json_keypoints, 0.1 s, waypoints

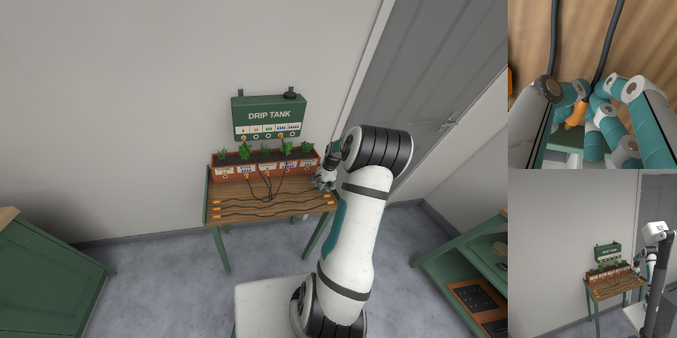R 572 -267 37, 5 -3 -100, 83 -55 6, 5, tips 0 -17 148, 16 -5 147, 5 1 149, -3 8 151, -24 -10 146. Base. Camera 24 174 732, 72 -10 -68, -14 -99 0
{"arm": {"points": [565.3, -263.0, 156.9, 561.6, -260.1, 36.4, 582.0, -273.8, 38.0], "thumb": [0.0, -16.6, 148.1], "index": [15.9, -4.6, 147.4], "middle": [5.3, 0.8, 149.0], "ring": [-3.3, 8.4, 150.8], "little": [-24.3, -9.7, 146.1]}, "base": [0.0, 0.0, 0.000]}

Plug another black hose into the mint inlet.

{"arm": {"points": [565.2, -263.0, 157.2, 563.2, -261.2, 36.8, 580.2, -272.6, 38.1], "thumb": [0.0, -9.7, 145.0], "index": [7.7, -2.8, 143.5], "middle": [-1.9, -2.6, 145.8], "ring": [1.0, -2.1, 145.6], "little": [-19.8, -6.6, 144.3]}, "base": [-0.2, 0.0, 0.000]}
